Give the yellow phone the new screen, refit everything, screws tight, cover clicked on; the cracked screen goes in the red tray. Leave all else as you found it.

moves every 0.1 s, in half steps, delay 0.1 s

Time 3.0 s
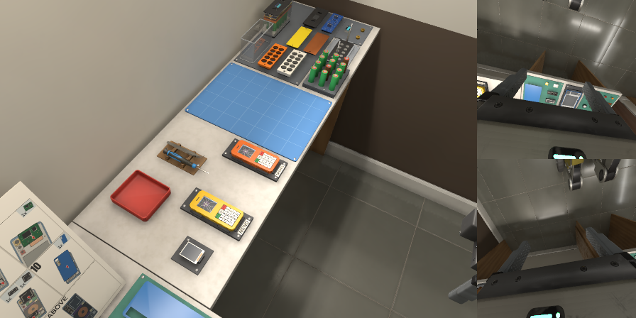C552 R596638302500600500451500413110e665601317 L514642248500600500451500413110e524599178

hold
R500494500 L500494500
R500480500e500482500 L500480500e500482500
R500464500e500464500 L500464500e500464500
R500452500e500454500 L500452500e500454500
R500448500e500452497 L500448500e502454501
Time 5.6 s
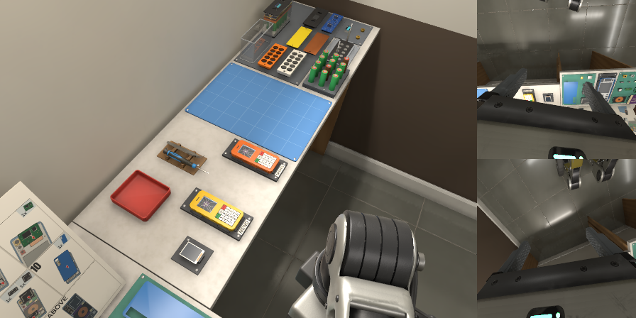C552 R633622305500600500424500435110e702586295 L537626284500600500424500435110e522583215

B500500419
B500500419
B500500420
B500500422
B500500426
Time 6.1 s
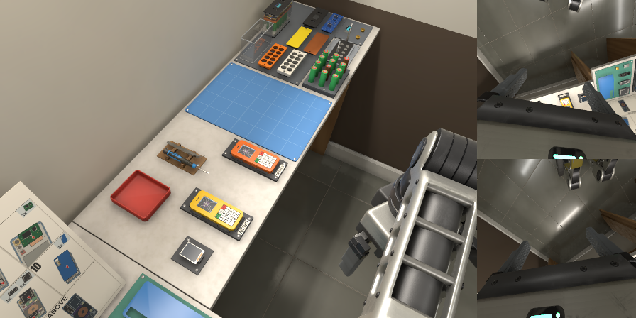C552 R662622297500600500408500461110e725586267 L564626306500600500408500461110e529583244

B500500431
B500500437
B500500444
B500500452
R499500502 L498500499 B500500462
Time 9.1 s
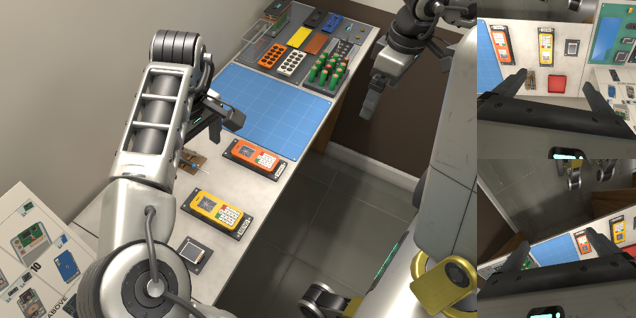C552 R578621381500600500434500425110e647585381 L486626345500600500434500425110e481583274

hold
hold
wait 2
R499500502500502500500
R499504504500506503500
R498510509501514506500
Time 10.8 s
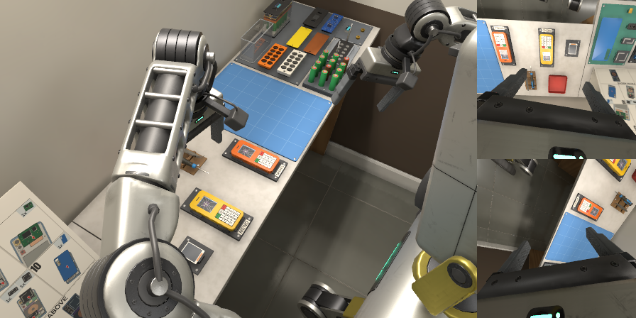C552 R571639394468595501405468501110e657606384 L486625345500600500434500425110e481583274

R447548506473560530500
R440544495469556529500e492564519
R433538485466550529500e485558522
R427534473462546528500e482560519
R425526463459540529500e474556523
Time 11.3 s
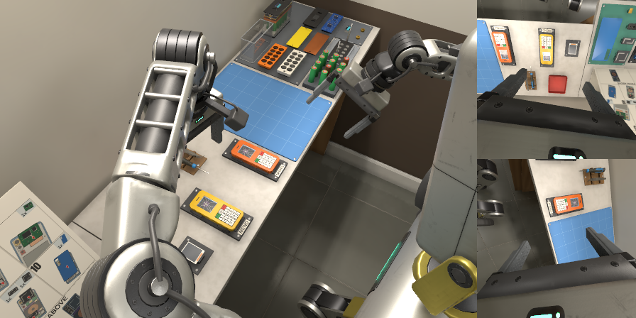C552 R553651392442582498434455561110e655623389 L486625345500600500434500425110e481583274

R425520453459534526500e470548522
R427512444460528524500e465540521
R432506438460524522500e461534520
R438502433459518519500e459530519
R447496432461512517500e462526516
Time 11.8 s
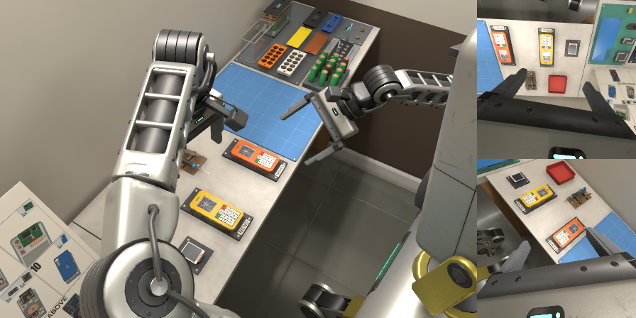C552 R535654378426566488459470586110e645634395 L486625345500600500434500425110e481583274

R456494434464508512500e462518516
R465494438467506509500e469512513
R473494445473502509500e470508509
R479494455478500505500e475508508
R485494465485500503500e481506508
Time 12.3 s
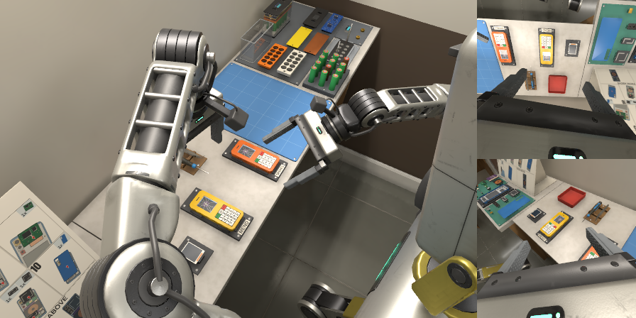C552 R525653361419552474466495594110e636638398 L486626345500600500434500425110e481583274

R492496475489500501500e486504504
R497498488494500501500e496502502
R498500496
hold
hold
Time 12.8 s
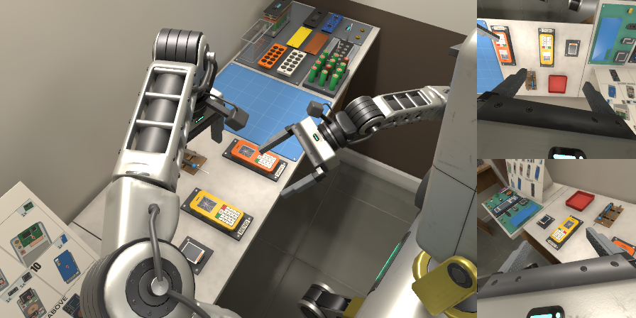C552 R523652357419550471466500594110e634639399 L486625345500600500434500425110e481583274

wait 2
L503502502501498498500
L511504506502494494500
L520508511503490490500
L529512515506486487500e500500500
L539514518508482481500e501498498
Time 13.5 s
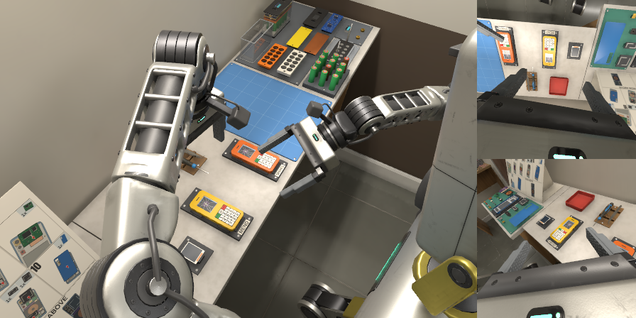C552 R523652358419550471466500594110e634639399 L489627347505600502439505421110e481584275

L547514522507476475500e500500500
L553514527507468469500e499502502
L560514530506462464500e497504500
L566510532502456458500e497506500
L569506535500450452500e496506502
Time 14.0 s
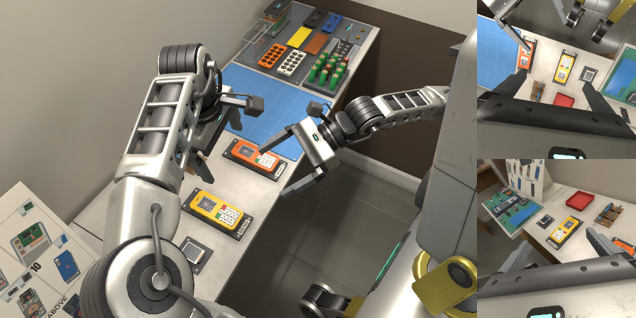C552 R523652358419550471466500594110e634639399 L503631354529595513467523408110e481584275

L573500540495444445500e496506502
L570494543489436440500e496506502
L564488548483430435500e496506502
L553484552478424431500e496508502
L539482557469420427500e494510501
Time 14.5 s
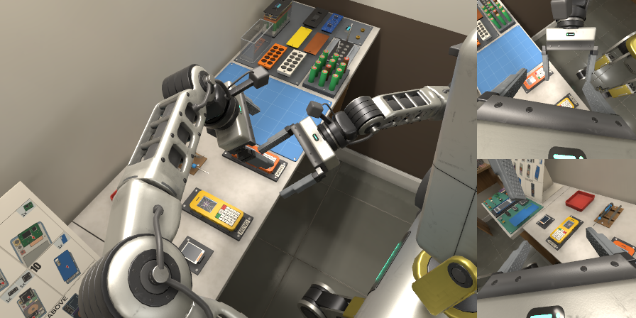C552 R523652358419550471466500594110e634639399 L521629366562571533534513407110e480586276

L522482562461416420500e496508502
L503486567458412415500e496506502
L483496566452408410500e494508501
L467502561448410408500e493510499
L459502552450414406500e493508497
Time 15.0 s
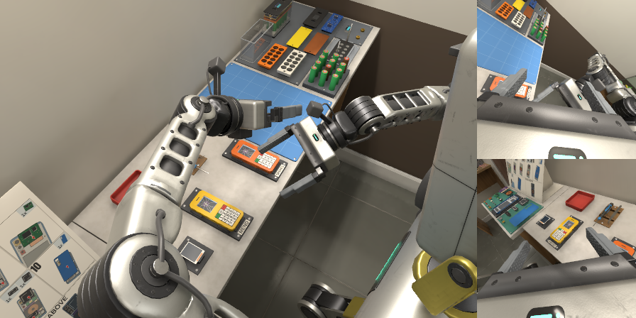C552 R523652358419550471466500594110e634639399 L523626382564539566572439467110e479588276

L463496540454420410500
L476490527459428411500
L485484516462434413500
L483490505461438418500
L474508497455436418500e499496492
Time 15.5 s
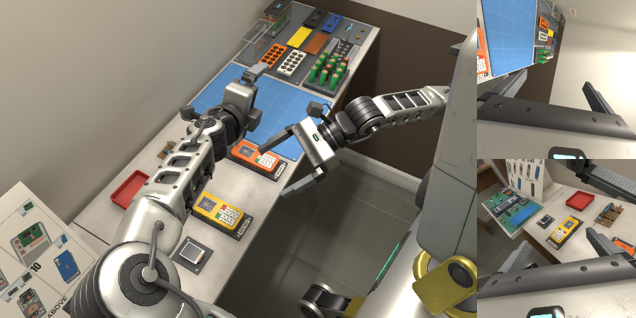C552 R523652358419550471466500594110e634639399 L515624390536528589499405531110e477589274

L455534492448428418500e501496496
L440560483441420417500e504494501
L433574469440416421500e507492503
L434578458444414429500e509490505
L443574447449414436500e511490506
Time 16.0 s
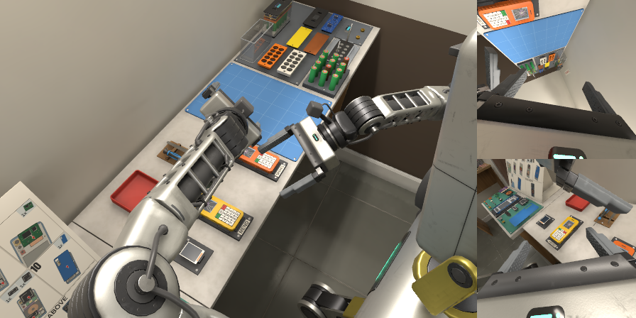C552 R523652358419550471466500594110e634639399 L501638385504558582415458534110e478588274

L456570437451414443500e508492506
L469562429453418450500e508492506
L480552425455424457500e508492506
L490542426459428462500e508492506
L499534428461434469500e506494505
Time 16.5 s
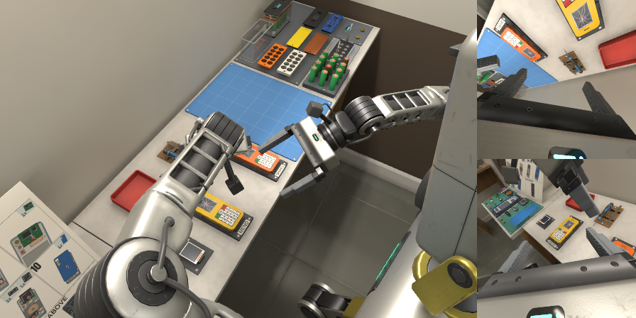C552 R523652358419550471466500594110e634639399 L492654367490589546406506468110e480585275

L507526431464442474500e506496505
L509518438466448478500e506496505
L511512445470454483500
L510506452474462487500
L511504460479470488500
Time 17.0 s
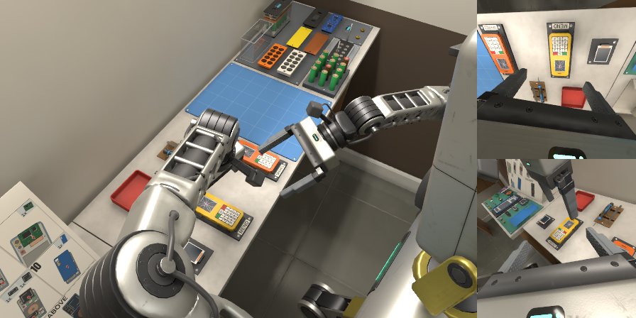C552 R523652358419550471466500594110e634639399 L494660350495599512435506424110e481584276

L508500471483476492500
L506500479488482496500
L504500488491490498500
L502500494
hold
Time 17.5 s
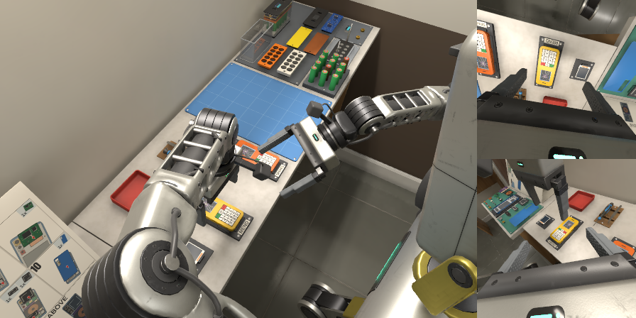C552 R523652358419550471466500594110e634639399 L496660344500600500450500414110e482584277

hold
R476526491499500502460 L499520520501500498460
R454552484499500502460 L497540539501500498460
R458570485500500500460 L496554543500500500460
R476570491500500500460 L498554534502500501500
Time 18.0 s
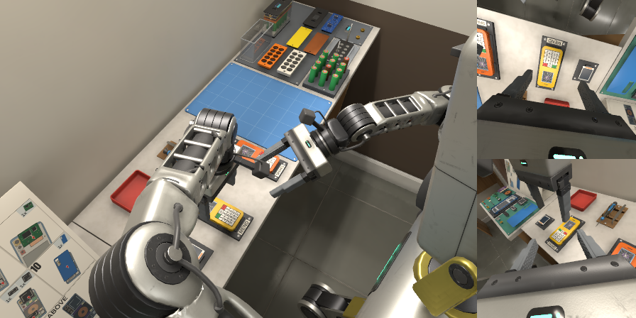C552 R517660356418550471466500594056e627646399 L496665349501600500450500414065e482589283

R491546495500500500460 L499552520e503526528
R498516499500500500470 L500548510e502518517
L500528503
hold
R500500500
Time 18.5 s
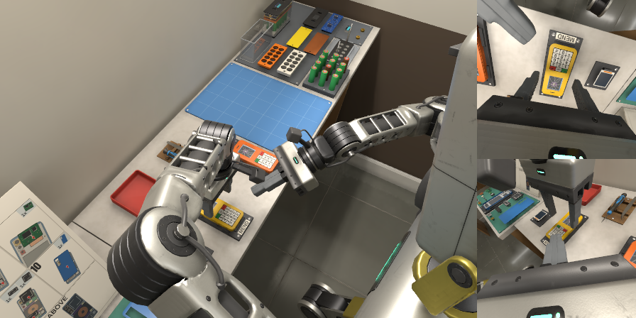C552 R516667355418550471466500594000e627649398 L496676353500600500450500414065e483594287

hold
R496502499 L500502500
R475514493 L498520499
R454528484500502500500 L498538496500502500500
R448534482 L500542497
R454532484 L500534497
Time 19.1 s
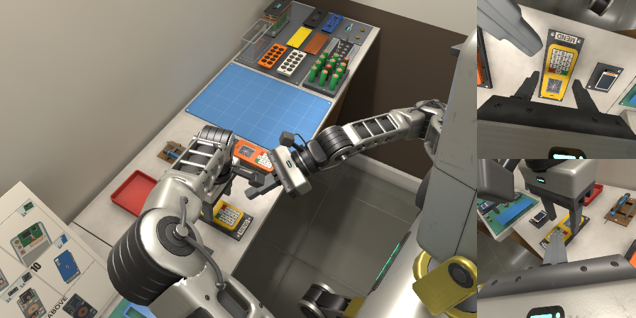C552 R509671352418550471467500594000e618656397 L496681353500600500449500414065e482597288

R460530486e458524492 L500520500
R466530488
R473526492
R484524495 L500498500500500500460
R493520497 L500500500500500500460
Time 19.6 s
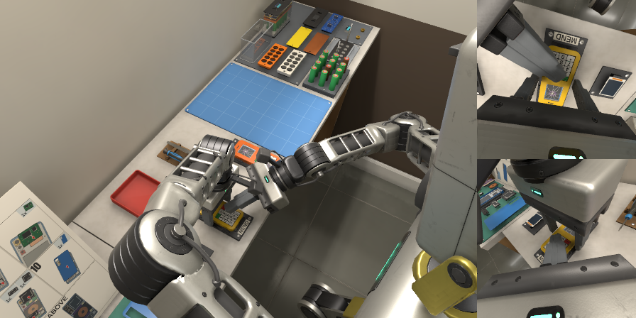C552 R500680349418550471467500594000e610662395 L496685352500600500449500414054e481598289

R498518499 L500500500500500500460
R500512500 L500500500500500500490
L500500500500500500490
L500500500500500500490
hold
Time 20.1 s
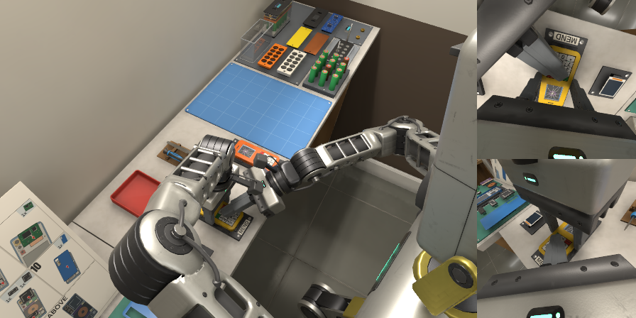C552 R499681349417548471467500594000e610663394 L496685352500600501449500414054e481598289

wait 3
R502510501 L500498500
R502512501
R502514501 L500496500
R503516502 L500494500
R503518502
R503520502 L500492500
hold
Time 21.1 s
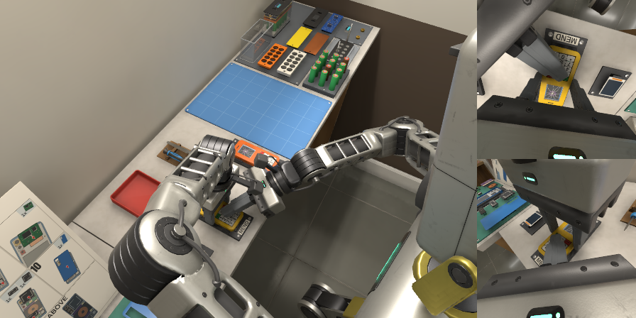C552 R499681349417547471467499594000e610663394 L496685352500600501449500414054e481598289

hold
R504522501 L499490502
R504524501
R503526502 L499488502
R503528502 L499486502
R503530502
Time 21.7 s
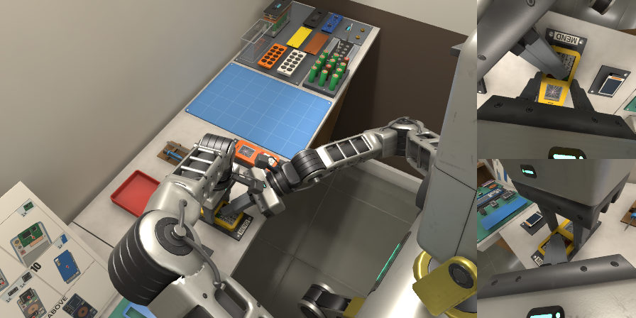C552 R499681349416547471467499594000e611663394 L496682353500600501449501414054e481597288

R503532502 L498502499
hold
L500502500
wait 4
L499502502
hold
hold
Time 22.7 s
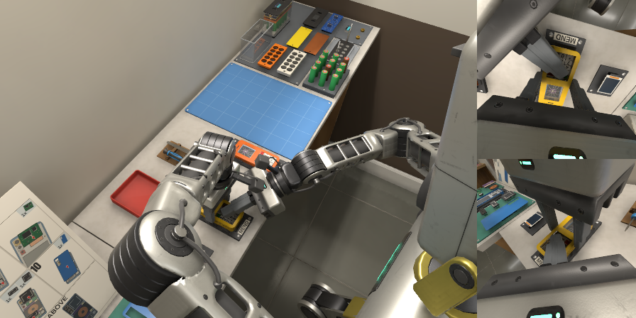C552 R499681349416546471467499594000e611664394 L496683352500600501449500414054e481597288

R505516504
R506498505
R519480508
R536462513
R547456517
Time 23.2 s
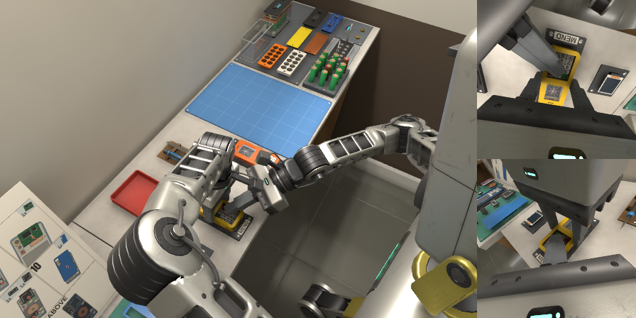C552 R503677350418549471467500594000e614660396 L496683353500600501449500414054e481597288

R546460516
R528476510
R510492503
hold
L500502500
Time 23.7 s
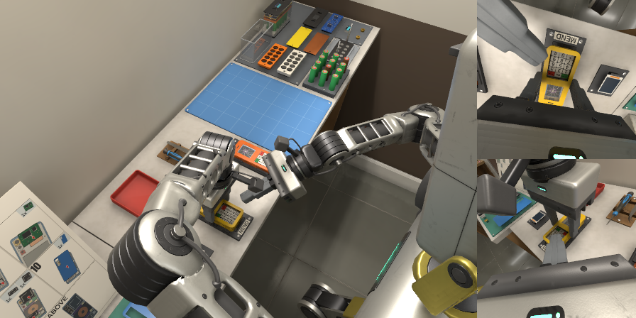C552 R510672353418550471467500594000e620655397 L495683353500600501449500414054e481597288

R504498501503498500535 L502498501
R523492513515492497500 L507478511
R546484529532482492500 L517458524e520482513
R563476540553468488500 L538466548e538492538
R569474542565454486500 L556490571e551514561
R572474545568446483500 L555516569e548532564
